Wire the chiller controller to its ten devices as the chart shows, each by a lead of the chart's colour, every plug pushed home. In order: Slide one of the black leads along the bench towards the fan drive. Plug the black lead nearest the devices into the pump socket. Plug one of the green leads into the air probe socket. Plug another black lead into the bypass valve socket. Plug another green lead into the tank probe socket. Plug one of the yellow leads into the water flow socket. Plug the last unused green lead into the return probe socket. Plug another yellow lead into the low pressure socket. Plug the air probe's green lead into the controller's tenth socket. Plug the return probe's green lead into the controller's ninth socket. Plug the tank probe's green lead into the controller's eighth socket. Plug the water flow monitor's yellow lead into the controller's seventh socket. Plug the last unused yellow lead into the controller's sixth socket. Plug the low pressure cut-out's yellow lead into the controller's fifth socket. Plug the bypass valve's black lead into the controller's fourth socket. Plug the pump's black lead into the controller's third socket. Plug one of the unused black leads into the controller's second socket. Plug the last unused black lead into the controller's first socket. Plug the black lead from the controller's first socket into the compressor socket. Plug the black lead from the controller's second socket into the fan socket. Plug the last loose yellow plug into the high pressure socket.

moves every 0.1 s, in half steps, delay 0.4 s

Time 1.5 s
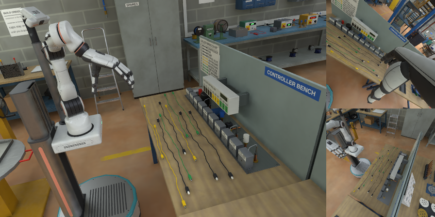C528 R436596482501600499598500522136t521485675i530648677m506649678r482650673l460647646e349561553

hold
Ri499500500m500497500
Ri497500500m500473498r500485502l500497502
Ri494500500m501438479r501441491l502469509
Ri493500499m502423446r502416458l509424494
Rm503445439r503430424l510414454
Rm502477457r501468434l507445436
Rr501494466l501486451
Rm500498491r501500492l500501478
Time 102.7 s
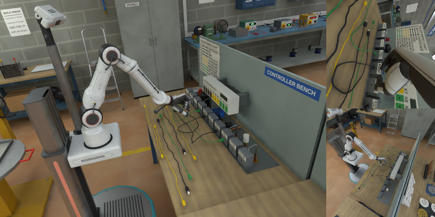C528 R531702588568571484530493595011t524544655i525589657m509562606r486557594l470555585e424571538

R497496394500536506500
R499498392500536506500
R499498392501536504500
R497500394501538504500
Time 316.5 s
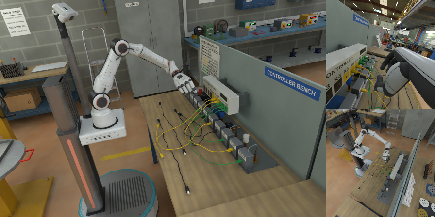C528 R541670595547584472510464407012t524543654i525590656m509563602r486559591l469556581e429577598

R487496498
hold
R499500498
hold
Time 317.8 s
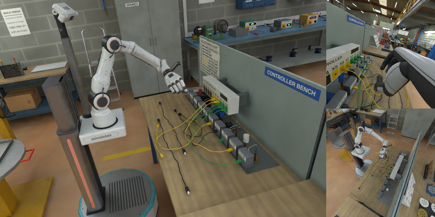C528 R527666597547584472509464407011t524544654i525590656m509562605r486557594l470556584e415570600

B487558500
B488552500
B490544500
B493532500
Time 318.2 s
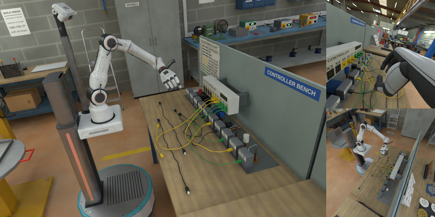C528 R517666619547584472509463407011t524544654i525590656m509562605r486557594l470556584e406570621

B496519500
hold
hold
hold
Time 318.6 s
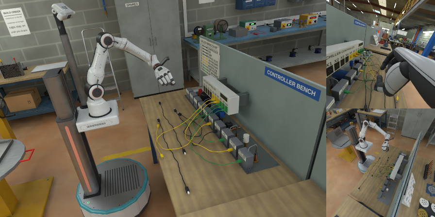C528 R507666639547583471509463408011t524544654i525590656m509562605r486557594l470556584e397570639

hold
hold
hold
hold
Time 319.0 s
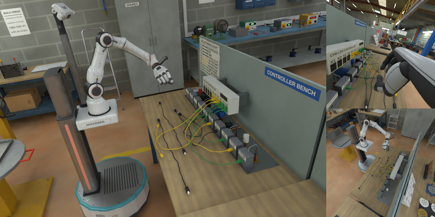C528 R507666641547583471509463407011t524544654i525590656m509562605r486557594l470556584e396570641

R496500495497498500500t500504500i500496500
R493504492493494498500t500505500
R488506489490488495500i501495500
R484510485488484495500
R482512479483478493500t501502499i501496498m500500499r500500499l500500499
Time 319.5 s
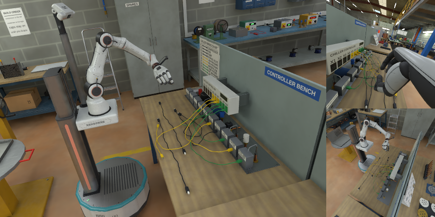C528 R506666641547583472509463407011t524544654i525590656m509562605r486557594l470556584e396570641

R479516473481474493500t500499500i500499500m499500500r500500501l500499500
R475518469481470493500t500500499i500498499r500501500
R474520467482468495500t500506497i501492497m500500497r500501497l501500498
R471522464485468495500t500501500i500499500m500500501r500500499l501500500
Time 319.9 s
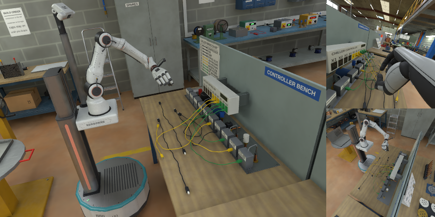C528 R504668639552579469517455412004t524548654i526585656m509562605r486557594l470556584e394569640

R470522463489468496500t500505499i500496499m500500498r500500498l501501498
R472526458495468497500t500497503i499505503m500500503r500499502l500500502
R479526457497468497500
R504526459503472497500
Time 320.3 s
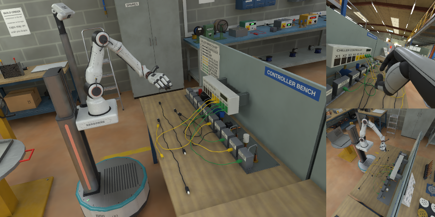C528 R500672632563573472534442426000t525552652i526580654m509562603r486558592l470555583e390566636

R530526458506478498500
R538526456507482499500
R534524454510482499500
R524522452513482502500
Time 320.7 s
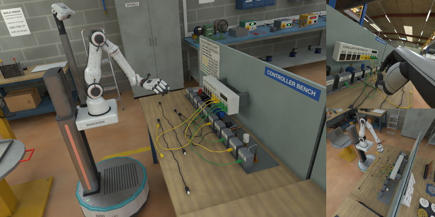C528 R496678625570570484549438439001t525550655i526584657m509561606r486557593l470555585e388565629

R515522450513484502500
R503522449512484505500
R495524449512484508500
R486524451512486508500
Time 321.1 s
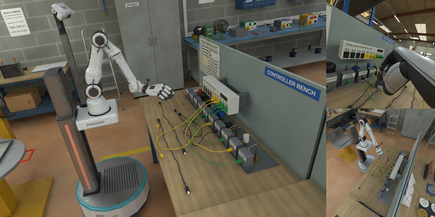C528 R504684616571571500558442444002t525549655i526584657m509562606r486557594l470555585e395566623

R478524453511486509500
R467528457511484512500
R459530462510484515500
R450532467510486518500
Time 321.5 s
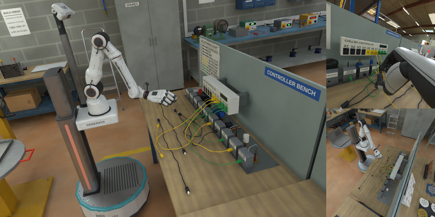C528 R504690607566573515568450447002t525549655i526584657m509562606r486557594l470555585e397567614

R444534472510486521500
R436538476508484522500
R432540480507482523500
R424542486505482524500
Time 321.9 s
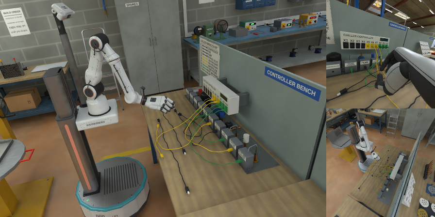C528 R496697599556578529579461452002t525549655i526584657m509562606r486557594l470555585e395567605

R426542491504480526500
R448542492501476526500
R475544490497472524500
R492538491496474520500
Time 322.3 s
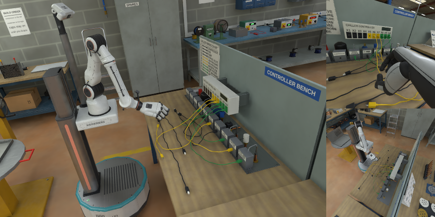C528 R481706594539583540589477460002t525549655i526584657m509562606r486557594l470555585e392567599

R496528493495478515500
R498518494494484511500
R499510498495490507500
hold
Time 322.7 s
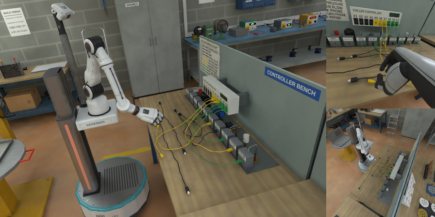C528 R470716593517588545597494477002t525549655i526584657m509562606r486557594l470555585e395570593

R500500500
hold
hold
R498498501
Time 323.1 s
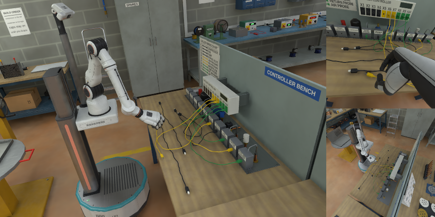C528 R469720592506589544599500486002t525549655i526584657m509562606r486557594l470555585e397572591

hold
R500498503
R498500504
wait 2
R500498500
hold
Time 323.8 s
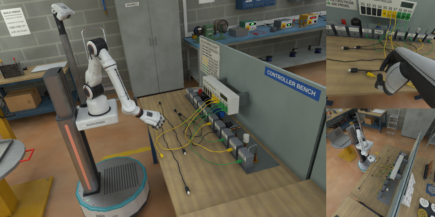C528 R469720592506590544599500487002t525549655i526584657m509562606r486557594l470555585e397572592

R500500506t500499500
R501504513
R502512527
R506520543499500498500
R507524544499502498500
R505526536
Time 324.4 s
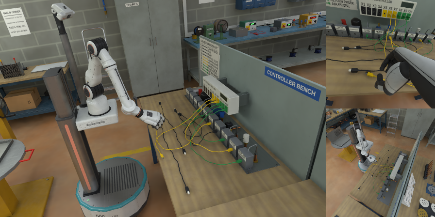C528 R469720593506590544599500486003t525549655i526584657m509562606r486557594l470555585e397572592

R503528521
R501528510
R500524503
R498520501
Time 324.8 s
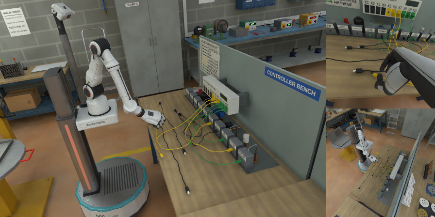C528 R471725601506590543599500486003t525549655i526584657m509562606r486557594l470555585e402574593

R500514500
R499506498
hold
Ri499502500
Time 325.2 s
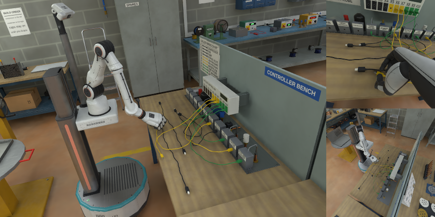C528 R471731603507590543599500486003t525548655i526584657m509562606r486557594l470555585e408577591

hold
hold
R498502501
hold
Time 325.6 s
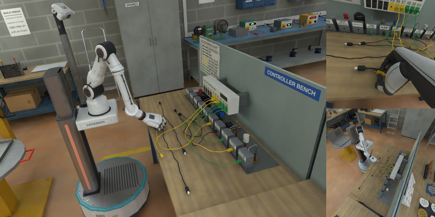C528 R471732603507590543599499486003t525548655i526584657m509562606r486557594l470555585e408578591

hold
Rt500506500i500497501
hold
Ri500496501
